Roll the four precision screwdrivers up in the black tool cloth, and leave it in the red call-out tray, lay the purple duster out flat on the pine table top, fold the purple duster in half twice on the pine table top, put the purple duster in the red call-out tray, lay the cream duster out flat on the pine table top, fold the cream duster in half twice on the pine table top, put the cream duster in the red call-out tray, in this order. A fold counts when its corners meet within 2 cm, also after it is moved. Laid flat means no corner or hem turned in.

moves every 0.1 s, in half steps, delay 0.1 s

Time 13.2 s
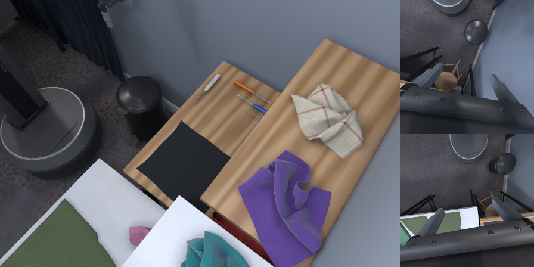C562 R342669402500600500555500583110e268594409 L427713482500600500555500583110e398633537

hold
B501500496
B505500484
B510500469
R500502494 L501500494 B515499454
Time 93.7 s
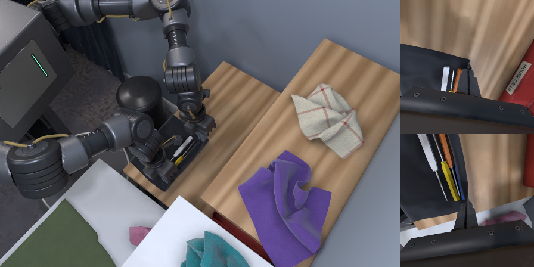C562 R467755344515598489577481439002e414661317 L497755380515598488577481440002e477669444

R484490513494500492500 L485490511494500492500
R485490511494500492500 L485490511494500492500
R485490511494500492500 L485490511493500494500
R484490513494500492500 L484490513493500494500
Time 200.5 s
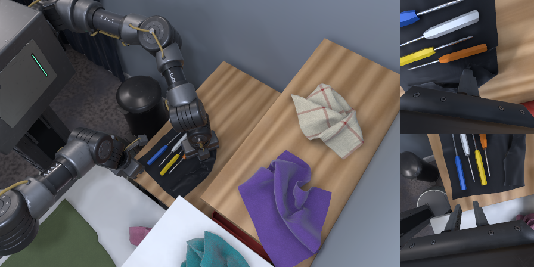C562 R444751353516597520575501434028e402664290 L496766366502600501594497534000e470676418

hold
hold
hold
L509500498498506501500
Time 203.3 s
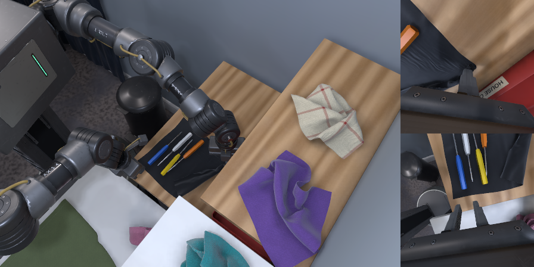C562 R444751353516597520575501434028e402664290 L519766362509599492599490486000e464683407

hold
hold
hold
hold
hold
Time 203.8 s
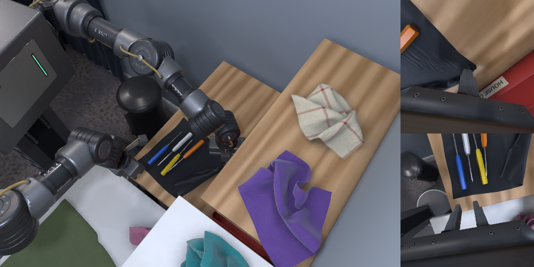C562 R444751353516597520575501434028e402664290 L519766362509599493599490486000e464682407

hold
hold
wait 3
R519506490495500505493 L507500498499504498500
R540512481489498510500e523490539 L514500493495506495500
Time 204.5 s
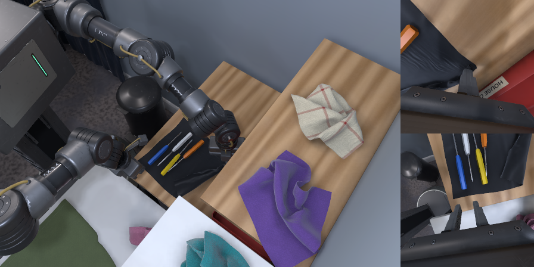C562 R444751353516597520575501434028e402664290 L519766362509599493599490486000e464682407

R553514478485498511500 L518500492496506493500
R555516479485498511493 L518500494496506493500
R551516478485498511500 L518500494496506491500
R550516475485498511495 L518498492494506490500
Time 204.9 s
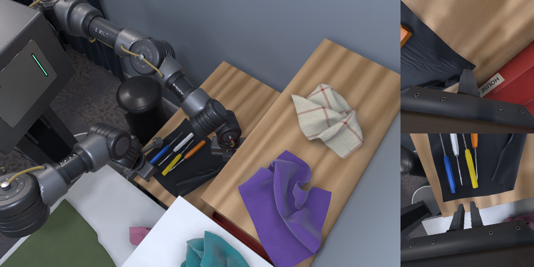C562 R455754348508599511576501435014e409663303 L523765361514598489597484482000e465682408

R549516477485500511500 L518496494494506492500
R544518480485500511497 L516492496496506493510
R532520487 L509484498499508496507
R519522490 L502474499501510496510e503486505
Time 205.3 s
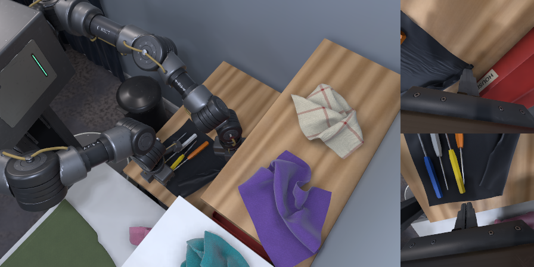C562 R464757344501600502576501436000e414664313 L526765359518597485596479479000e466682410

R508524494 L496468501502512499500
R505526495 L490468506502512499505
R507524498498500500500 L486474515504512501500
R509520498 L480480522505512503500
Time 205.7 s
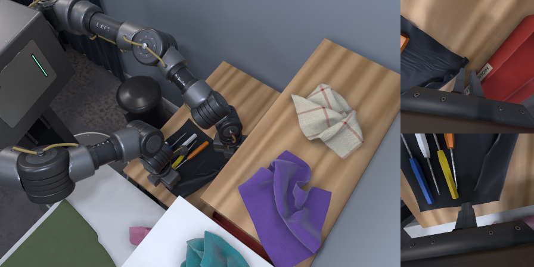C562 R466763342500600500576500436000e416669317 L525758360519597485593478470012e468675414

R512514493 L475486527505512503500
R514508485 L470488528505512503504
R517504484 L470490528507512506500
R520500485 L470488528507512506500
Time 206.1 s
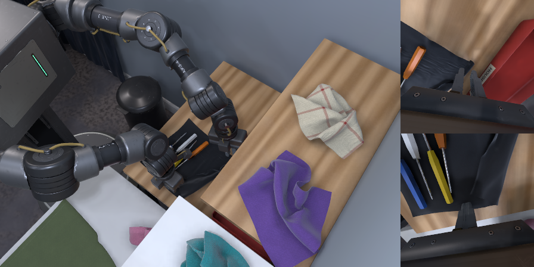C562 R469766341500600500576500436000e417671319 L520756365515598487590481462016e470670421

R521500483 L470490528507512506500
R521498481 L472490528507512506504
R521500483 L470490528507512506500
R521500483 L470488528505512503500
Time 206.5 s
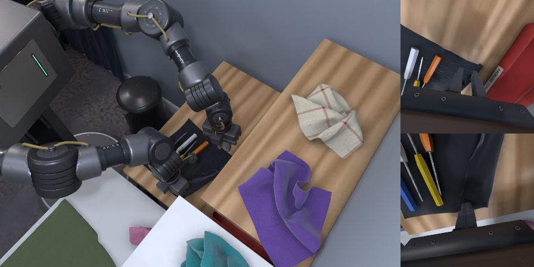C562 R473766338500600500576500436000e417673321 L515754370511599490588486454020e471666425

R521500483 L470490530505512503500
R519500482 L470494530507512506500
R519500482 L468496529505510505500
R519500480 L466498529503506503503
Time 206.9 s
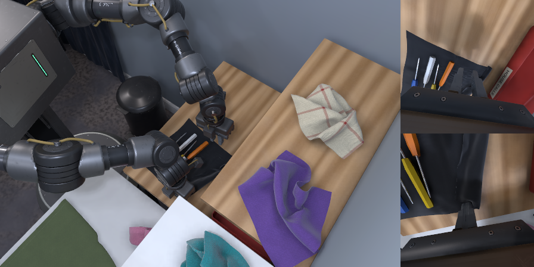C562 R478766334500600500577500436000e419675325 L508752377507600494583491446020e473662432

R521500481 L465502530503504503500
R521500483 L465504530503504503504
R521498483499500496500 L466504529501504502500e505488530
R521498483496500493500 L464504528501504502500
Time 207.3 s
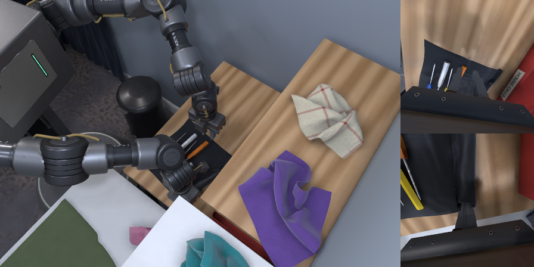C562 R482766330500600500576500436000e420679329 L501752383505600496582493443024e474659439

R519498480496500491500 L464504528501504502500
R519500482496500491500 L464504530503504503500
R519498480494500490500 L465504530503504503500
R519500482494500490500 L464504528501504502500
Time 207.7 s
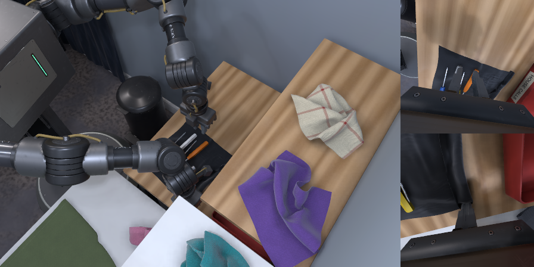C562 R485766326505600498576494436000e419679329 L494753388504600497580495441024e475658444

R519498482494500490500 L465504530501504502500
R518498484496500491500 L464504530503504505503
R517498484496500491500 L465504530503504505500
R517498484496500493500 L464504528501504502500
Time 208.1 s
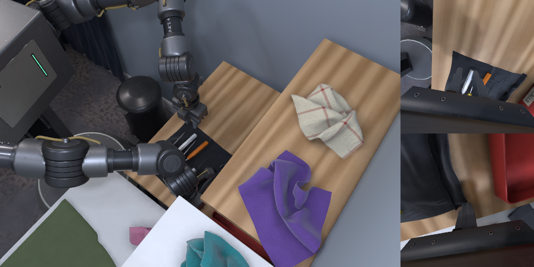C562 R490765323513599494576486436000e419679327 L486754395501600498578498438027e476658451

R517498484496500493500e499510496 L464504528501504502500e500492523
R516498485496500491500e500514492 L466504529503504503500
R509500490e501506490 L479504519
R503500495499500498500 L492502506500502500500
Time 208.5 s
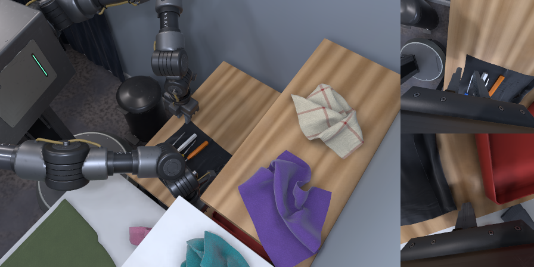C562 R493765319518598491575480436000e419681326 L479755401500600500577500436027e476657455

hold
hold
R500500502
hold
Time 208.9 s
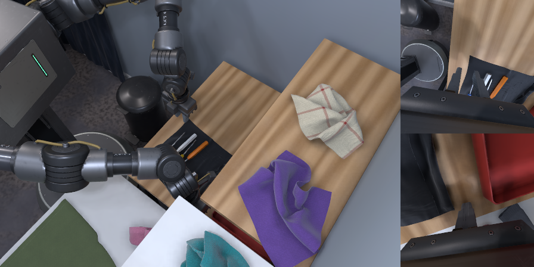C562 R493765319519598490575480437000e419681326 L479755401500600500576500435027e476657455

R498498500500500500507
R498484501500500502500
R495466505501500504510
R489460510503500505500
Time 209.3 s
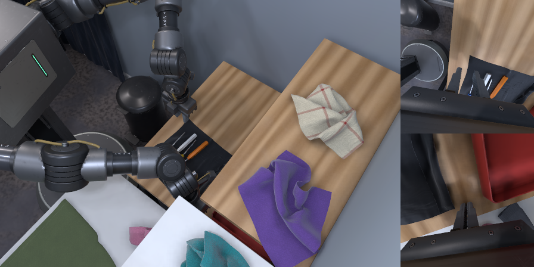C562 R493762319517598491575481437010e419679326 L479755401500600500576500435027e476657455

R484462513503500505503
R474472522502500507500
R465480532504500507503
R456488543504500509500
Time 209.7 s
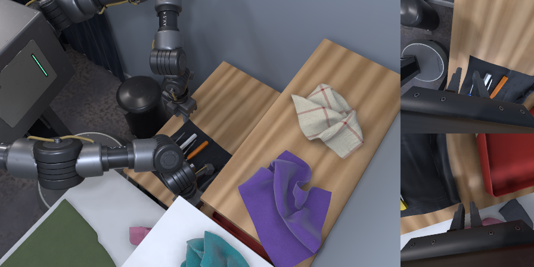C562 R488756324513599493576485436016e418672324 L479755401500600500576500435027e476657455

R451490545504500509504
R448492549506500510500
R449492547506500510503
R449494547506500510500
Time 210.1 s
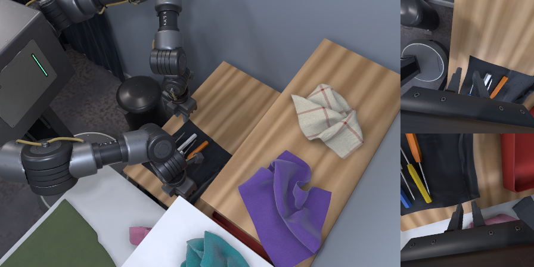C562 R478754334507600496576492436023e416667320 L479755401500600500576500435027e476657455

R449492547506500510503
R451494547506500510500
R451496545504500509500
R451502545
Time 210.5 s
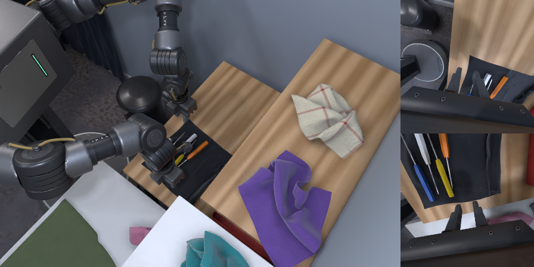C562 R468753343501600499577499436026e415664317 L479755401500600500576500435027e476657455

R453506546501500502500
R456510545
R456510545
R456512545
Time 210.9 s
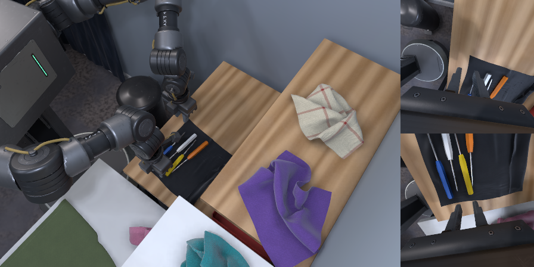C562 R460755351500600500577500436026e414664316 L479755401500600500576500435027e476657455

R456512543
R456512543e502494509
R459512541e502488515
R473506526
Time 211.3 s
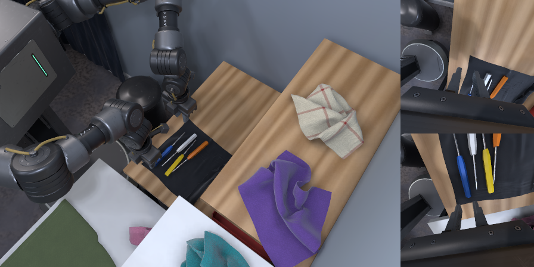C562 R451757360500600500577500436026e415665316 L479755401500600500576500435027e476657455

R489502512
hold
hold
hold
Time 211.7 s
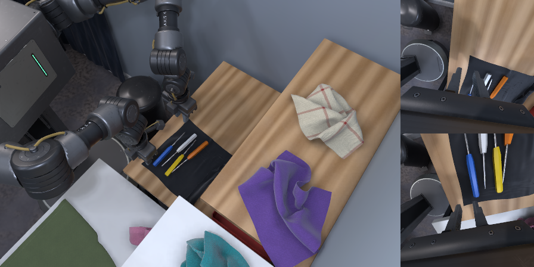C562 R448758362500600500577500436026e415664317 L479755401500600500576500435027e476657455

R498506500 L502508499500500500497
R496510499499500498497 L509516498
R496514499 L511522497500500498500
R496514499 L511522497499500498500
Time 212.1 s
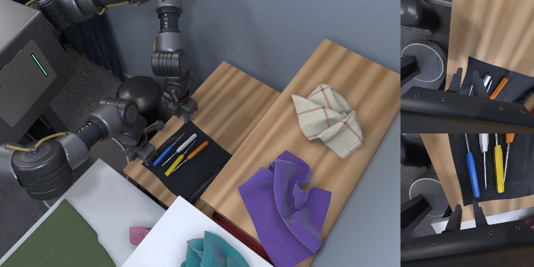C562 R448759362501600499577499436023e415665317 L481758400500600500576500435024e476659454

R498514500499500498500 L509520496
R498514500 L509520498499500498500
R498518501 L507522498
R498520500 L504522499
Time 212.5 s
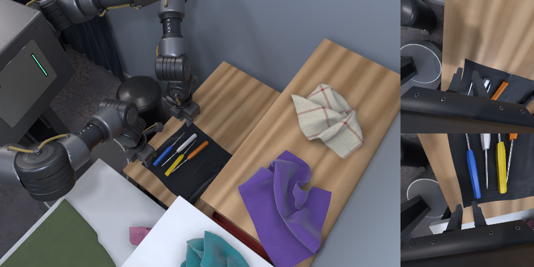C562 R447763362502600499577498436023e415667317 L482762400502600499576498435024e477662453

R498522500 L502522499
R500520500 L500520500
R500514500 L500512500
L500504500
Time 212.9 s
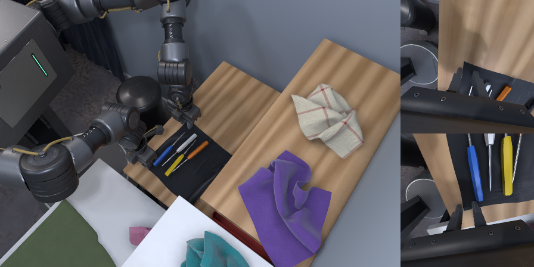C562 R447766362502600498577498436023e416670317 L483766400502600499576498435024e478665453

R500504500500500500497 L500504500500498500497
L500502500500498500496
L500502500500500500508
hold
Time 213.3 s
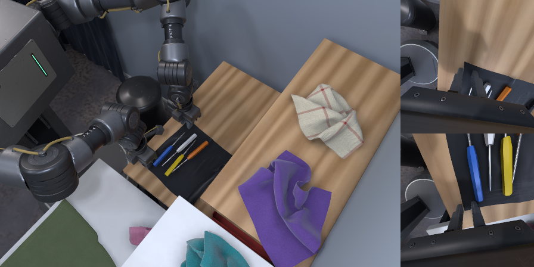C562 R447766362502600498577497436020e416670318 L483766400502600499577498436019e478665453

hold
hold
R500504500500500500503
hold
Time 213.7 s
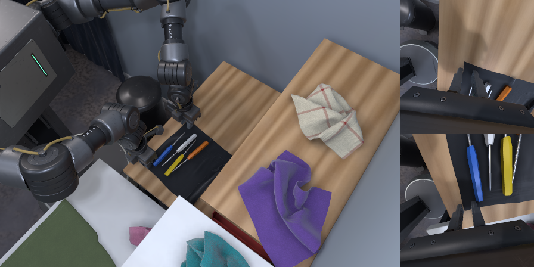C562 R447766362502600498577497436020e416670318 L483766400502600499576498436021e478665453

hold
hold
hold
hold
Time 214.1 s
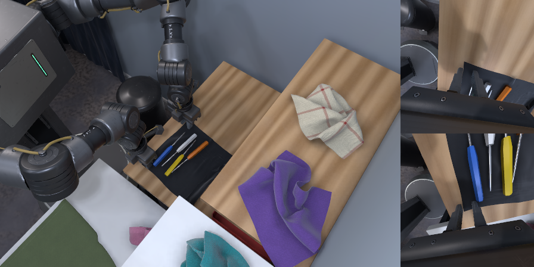C562 R447766362502600498577497436023e416670318 L483766400502600499576498436021e478665453

R500502498502500500495 L500502498500500502496
R502502499 L502502499
R503504497500500500494 L503502497500500500494
R503504497 L503502497500500500494
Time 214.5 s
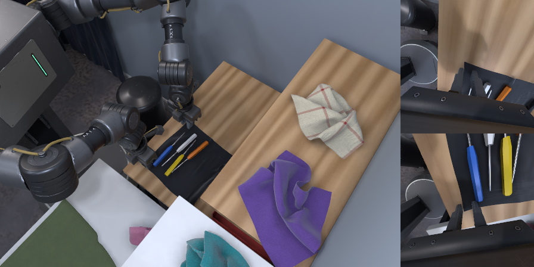C562 R448766362502600499576497436018e416670317 L483766400501600499576498436016e478665453

R503504497500500502494 L505502497
L505502497500500500496
R503504497500500500497
R503504497 L502502499500500500497
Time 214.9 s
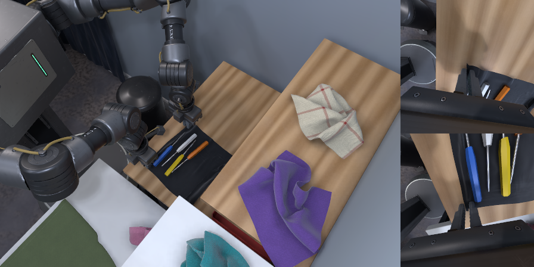C562 R448766361502600498577497436006e416670318 L483766399502600499576498436006e478665452

R503504497500500500497 L503502497
R503504497 L505502497
R503504497 L505502497
R503504497
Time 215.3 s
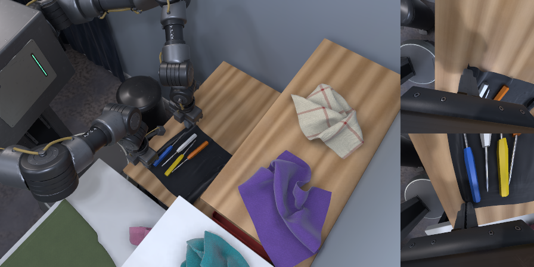C562 R449766361502600498577497436002e416670318 L484766399502600499576498436000e478665452

R503504497500500500497 L502502499
hold
hold
R500504498500500500504
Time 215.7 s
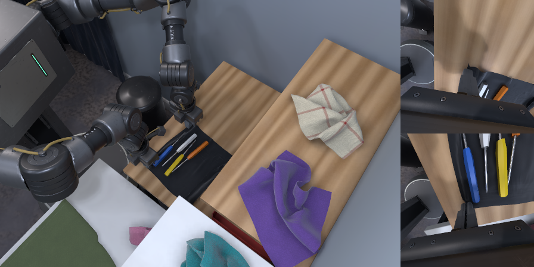C562 R449766361502600498577497436002e416670317 L484766398502600499576498436000e478665452

hold
hold
hold
hold
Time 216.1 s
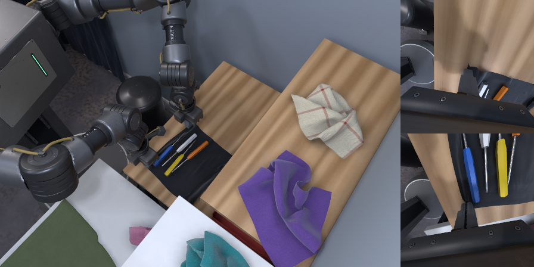C562 R449766361502600498577497436002e416670317 L484766398502600499576498436000e478665452

hold
hold
hold
hold
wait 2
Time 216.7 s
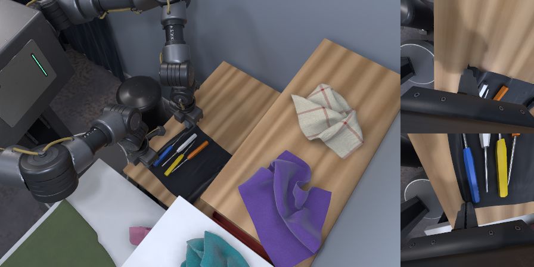C562 R449766361502600498577497436002e416670317 L484766398502600499576498436000e478665452

hold
hold
hold
hold
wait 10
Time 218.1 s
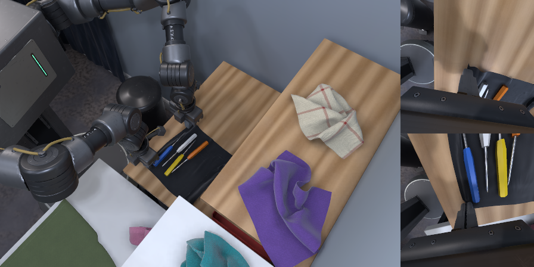C562 R449766361502600498577497436002e416670317 L484766398502600499576498436000e478665452

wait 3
L500496498500500500514
L502490499500500502528
L503486497501500502500
L502484499
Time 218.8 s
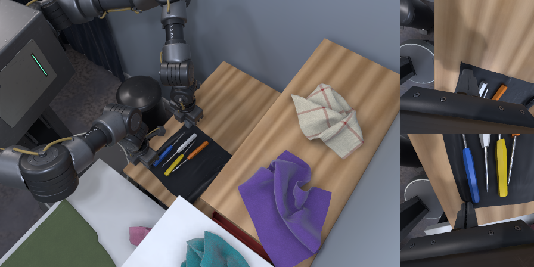C562 R449766361502600498577497436002e416670317 L485765398501600499576499436006e477665452

hold
L500496500
hold
hold
